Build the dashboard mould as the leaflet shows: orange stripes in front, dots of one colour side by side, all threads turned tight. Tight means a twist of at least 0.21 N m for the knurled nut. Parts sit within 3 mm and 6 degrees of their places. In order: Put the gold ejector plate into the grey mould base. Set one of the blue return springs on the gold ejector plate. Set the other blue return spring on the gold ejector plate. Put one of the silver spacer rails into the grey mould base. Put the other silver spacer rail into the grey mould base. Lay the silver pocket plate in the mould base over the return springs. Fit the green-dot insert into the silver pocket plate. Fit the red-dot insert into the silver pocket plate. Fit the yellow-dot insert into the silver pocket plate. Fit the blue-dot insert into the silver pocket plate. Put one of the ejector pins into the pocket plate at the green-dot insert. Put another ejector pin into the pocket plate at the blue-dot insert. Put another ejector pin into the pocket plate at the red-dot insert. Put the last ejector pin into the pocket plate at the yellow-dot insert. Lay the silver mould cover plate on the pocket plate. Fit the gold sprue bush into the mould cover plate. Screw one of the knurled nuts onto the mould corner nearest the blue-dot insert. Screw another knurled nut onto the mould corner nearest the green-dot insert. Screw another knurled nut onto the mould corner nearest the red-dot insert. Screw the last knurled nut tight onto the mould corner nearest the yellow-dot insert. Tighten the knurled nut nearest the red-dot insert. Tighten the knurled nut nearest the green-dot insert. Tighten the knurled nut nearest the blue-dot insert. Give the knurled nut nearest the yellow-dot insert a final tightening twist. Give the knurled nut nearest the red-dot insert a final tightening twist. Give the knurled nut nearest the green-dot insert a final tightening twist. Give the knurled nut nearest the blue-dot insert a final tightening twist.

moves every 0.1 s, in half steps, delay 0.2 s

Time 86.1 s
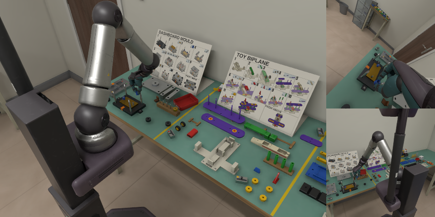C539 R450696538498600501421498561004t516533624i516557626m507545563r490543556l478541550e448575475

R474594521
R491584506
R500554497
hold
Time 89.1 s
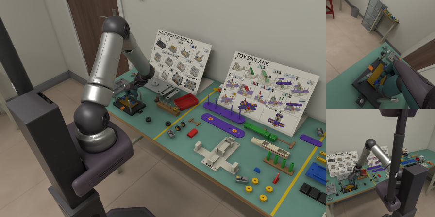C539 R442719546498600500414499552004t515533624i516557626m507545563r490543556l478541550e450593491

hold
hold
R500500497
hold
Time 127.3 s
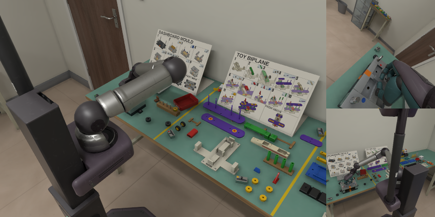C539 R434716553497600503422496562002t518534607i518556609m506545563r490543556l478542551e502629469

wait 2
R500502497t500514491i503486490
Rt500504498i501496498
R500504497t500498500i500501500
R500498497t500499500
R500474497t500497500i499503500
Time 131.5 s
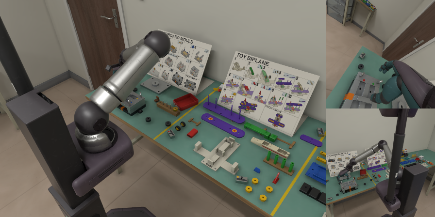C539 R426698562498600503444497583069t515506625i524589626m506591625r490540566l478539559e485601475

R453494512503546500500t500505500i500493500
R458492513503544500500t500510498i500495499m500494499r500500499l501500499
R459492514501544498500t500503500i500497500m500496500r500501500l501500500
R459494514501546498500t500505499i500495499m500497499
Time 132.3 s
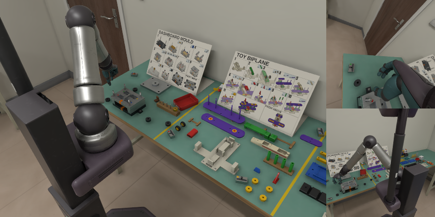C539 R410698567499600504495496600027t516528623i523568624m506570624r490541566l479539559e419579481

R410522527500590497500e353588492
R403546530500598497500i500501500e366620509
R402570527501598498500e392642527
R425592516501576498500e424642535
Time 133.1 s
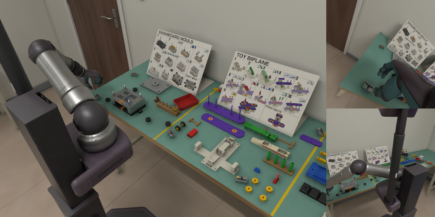C539 R383712576503600503575496566035t514522624i523572625m506572625r490540566l479539560e377610483

hold
R501498498
hold
hold
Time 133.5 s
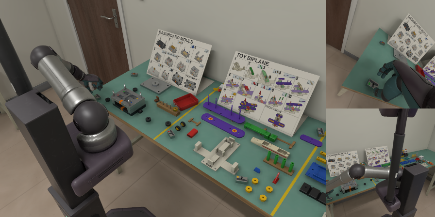C539 R382717576503600502578496563035t514522624i523572625m506572625r490540566l479539560e376614484

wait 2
R501518498
R502536497500502500500
R502552497
R501550498t501505500i500495500m500496500
R501540498
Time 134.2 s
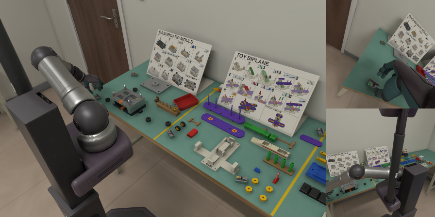C539 R382719576503600502578496563035t514522624i523572625m506572625r490540566l479539560e375616485

R501528498i500495500m500496500
R502516497t500504500i500495500m500496500
Ri500495500m500496500
Rt500503500i500501500m500496500
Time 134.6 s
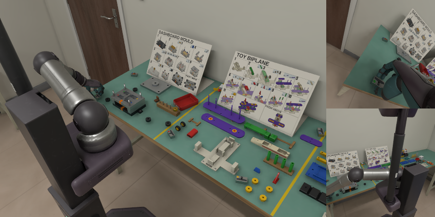C539 R382727576503600502578496562026t515527624i523567625m506568625r490540566l479539560e375622486

Rt500499500i500499500m501500500
Rt501510497i499494498m500497498r500500498l500500499
Rt502520494i499488497m500492497r500500497l500500497
Rt503526490i498486495m499488495
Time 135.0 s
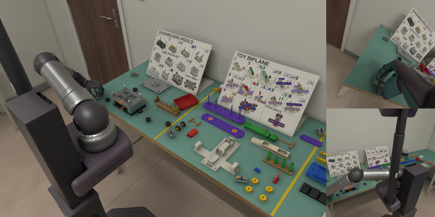C539 R383728576503600502578496562023t515528624i524566626m506565625r490540566l479539560e375623487

Rr500500497l501500497
Rt503525491r500500497
Rm500488495l501501498
Rt502525491r500500497l500500498
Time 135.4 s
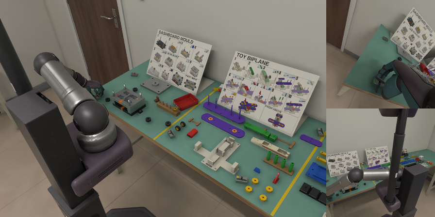C539 R383728576503600502578497562019t515530624i523564625m506564625r490540563l479539557e375623487

hold
R501480498r500500497l500500498
R501448498
R507406498
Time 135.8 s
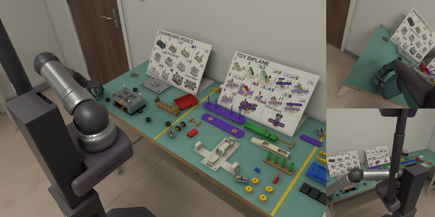C539 R383728576503600502578496562019t515530624i523563625m507564625r491540560l479540554e375623487

R519370492r499501498l500501498
R544360485503496500500
R575368476507494498500
R610398467508490496500t503525491r500502499l500501499
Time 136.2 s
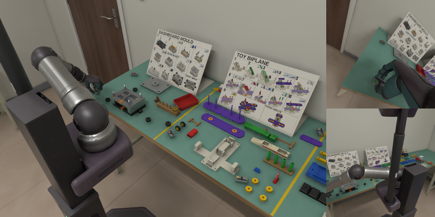C539 R384716576503600502578496562019t515530624i523563625m507564625r490541558l479540552e376613484

R636432459508488496500
R654464455509486494500
R660488453511486496500
R649512454510486497500
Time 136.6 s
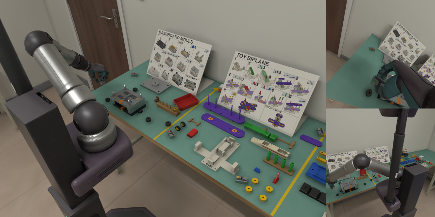C539 R399697572504600506575493566019t515530624i523563625m507564625r490542556l478542551e381595477

R633534460508490496500
R597556470507492498500
R556578482504496498500
R523572490
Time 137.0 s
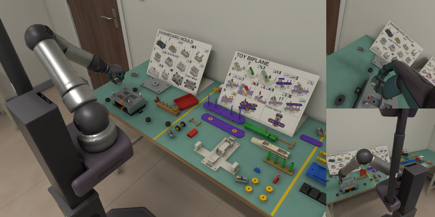C539 R425698565505599512569488571019t515530624i523563625m507564625r490543556l478542551e384591475

R506548495
hold
hold
hold
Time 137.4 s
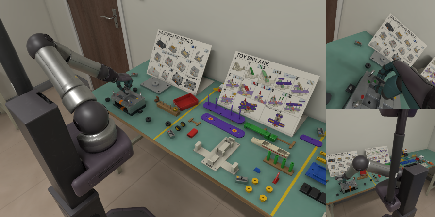C539 R432710563506599514568486572019t515530624i523563625m507564625r490543556l478542551e379601480

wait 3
R500500497
R499504494500502503500
R502506491
R504506488500502503500
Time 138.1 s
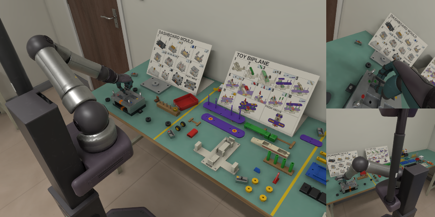C539 R432711563506599514568486572019t515530624i523563625m507564625r490543556l478542551e379602480

R504504488
R501502488502498501500
R500502490500494500500
R497504490497492498500
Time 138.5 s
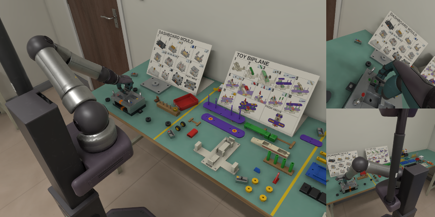C539 R432712562505599514569487571019t515530624i523563625m507564625r490543556l478542551e378603480

R496504495495492496500
R495506496490492497500
R497504500486496502500
R500502503482502507500
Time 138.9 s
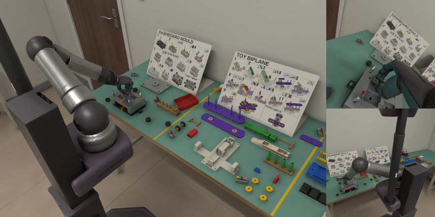C539 R432713561505599513566487574019t516531624i523564625m507564625r490543556l478542551e378603480

R502502504486508509500
R501500506490510507500
hold
hold
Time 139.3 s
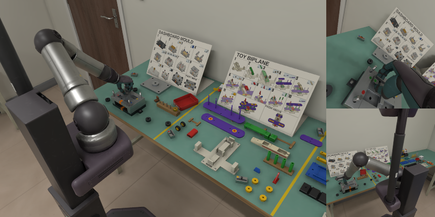C539 R432713562503600505567494574019t516531624i523564625m507564625r490543556l478542551e388597484

hold
hold
R500508500t504533485i498482494m499484493
R500514500t504535483i498481493m499483492
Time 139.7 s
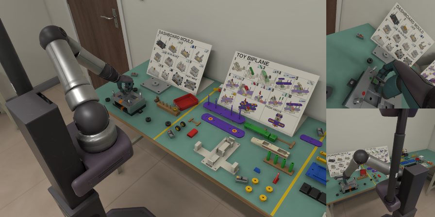C539 R432713562501600503569497572019t515531624i523564625m507564625r490543556l478542551e391596485

R500520500
R500524500
hold
Rt503528489i497485495m498487495
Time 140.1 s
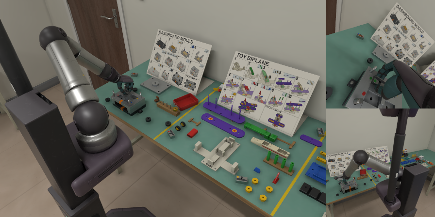C539 R432714562501600503569497572018t515531623i525563625m507564624r490543556l478542551e391596485

R498514499t501510498i499495499m499495499
R500506497t500499500i500501500m500501500
R500502497t501497500i501503500m501503500
R500498497t501495500i500505499m501504499
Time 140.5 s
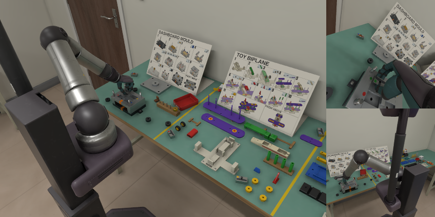C539 R432714562501600503569497572019t515530623i524564625m507564625r490543556l478542551e392597486

R500480497i500504500
R499462494499500502500i500502500m500501500
R491462486490502510500t500498501r500499502l500499501
R481476476480500517500m499501501r500497503l501498505
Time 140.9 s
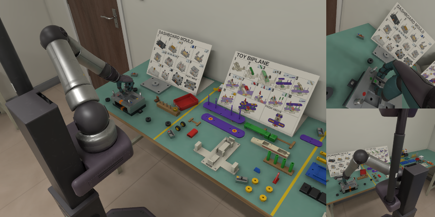C539 R432712563501600502569497572028t515526623i524569625m508568624r490543556l478542551e392596485

R481496478481500516500t500499501i499501500r500498506l500499504
R488508489r500499504l501498504
R494520495l500499504
R498526496499500502500r500500502l501499504
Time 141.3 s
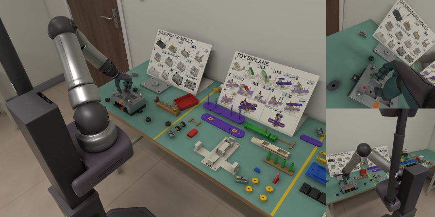C539 R429709559494600494569509572030t515524624i524569625m507569625r490540561l478540555e403588485

R499530494m500501501r500500502
R499532494r500500502
R498512493m500503502r500500502
R497492490i501503502r500500502
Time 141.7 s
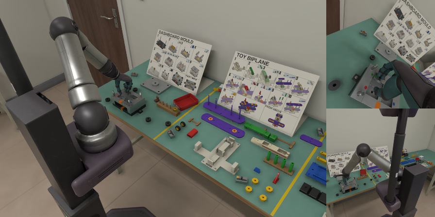C539 R429711560493600494569509572029t515524624i523568624m506567624r490540563l479539559e403589486

R492488487m500505502
R489494484m500504502
R491506486m500501500
R494516491i500499500m500499500
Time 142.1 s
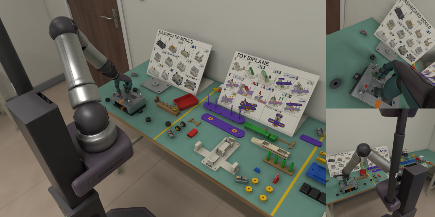C539 R428711559493599493569510572032t515524624i524571626m506571626r490540565l479539559e403588485

R496524495m500498499
R496528495
R498528493i499500500
Ri500501500
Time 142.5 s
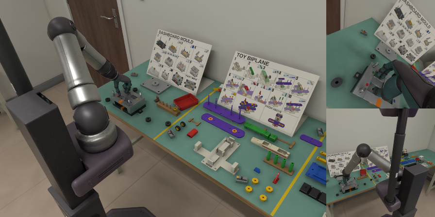C539 R428711558493600494569509572031t515524624i524569625m506569625r490540565l479539559e402589485

hold
Ri501503501
Rm500502502
Ri501504502m500503502
R496504489t500498500i501506502m500506502
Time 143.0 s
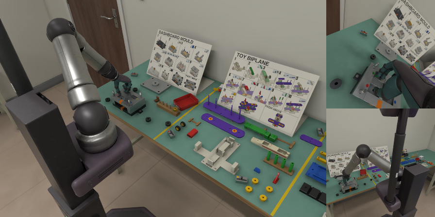C539 R428712559493600495569508572029t515524624i523568624m506568624r490540565l479539559e401590485

R496468489i501507502r500500501
R506438482i501507502m500506502
R523416472499504502500i500503501m500502501
R551422446500508500500i500498500m500499500
R574446418502512497500m500498499
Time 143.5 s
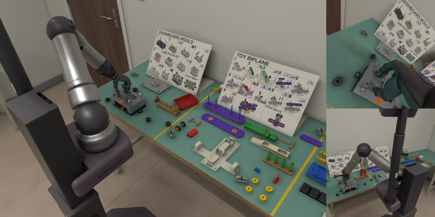C539 R427708558493600493569510572037t515522625i524574626m506574626r490540566l479539559e403586483

R592470397502516497500i500497499m500498499
R601486386504518495500
R606492382504520495500
R607498380504520495500
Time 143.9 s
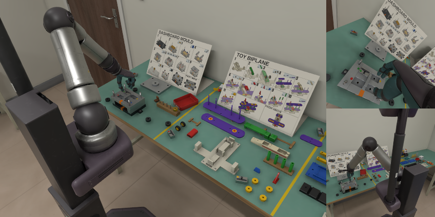C539 R438698546494600494573509568036t515522624i524572626m506573626r490540566l479539559e406576474

R607498380505522494500
R607500380505522494500
R606500382505522494500
R606502382502522494500
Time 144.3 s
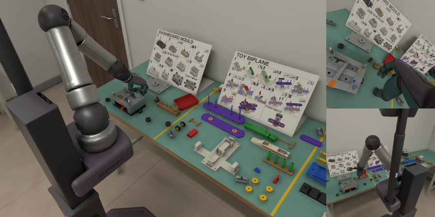C539 R456697527496600497581505559035t515522624i524572625m506572625r490540566l479539559e405573469

R606508382502522494500e500530537
R606518382502520494500e504548561
R598540389502520494500e509580592
R590566400502518494500
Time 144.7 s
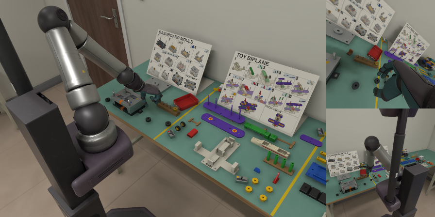C539 R474697508499600500588501548035t515522624i524572625m506572625r490540566l479539559e404575471

R572584421502514494500
R548592446
R526578469501504498500
R509548484
